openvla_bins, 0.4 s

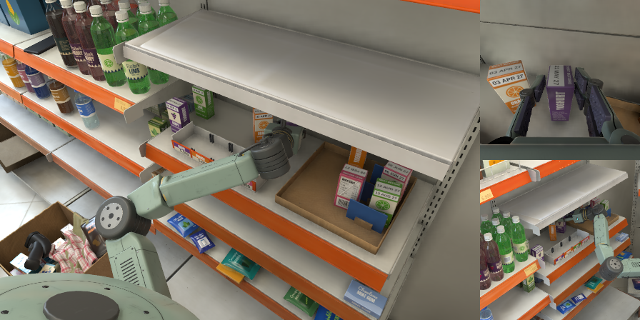R 139 -99 946, 31 -39 87, 95 18 -26, 48. Base. Camera 1417, -4 -75 -67

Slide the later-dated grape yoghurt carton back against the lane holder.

128 129 129 128 128 128 74 128 128 128
